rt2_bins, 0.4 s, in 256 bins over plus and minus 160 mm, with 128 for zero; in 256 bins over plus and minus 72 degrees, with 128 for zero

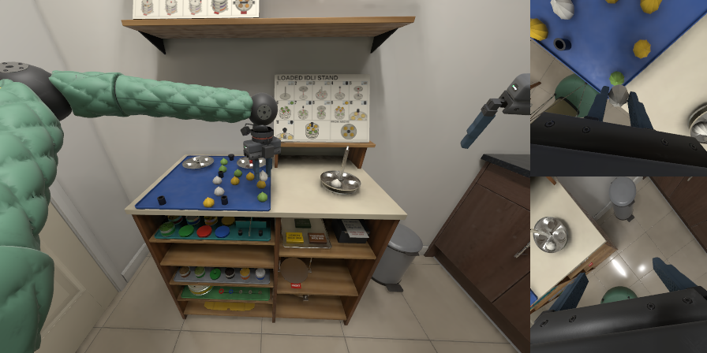R 571 -361 281, 33 -9 -94, -26 -97 0, 110. L 657 152 108, 0 0 -100, 68 -73 0, 33. Base. Camera 148 20 398, 85 20 -49, 23 -97 0

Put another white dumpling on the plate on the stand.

0 128 128 128 128 128 128 0 152 56 136 128 128 141 180 128 128 128
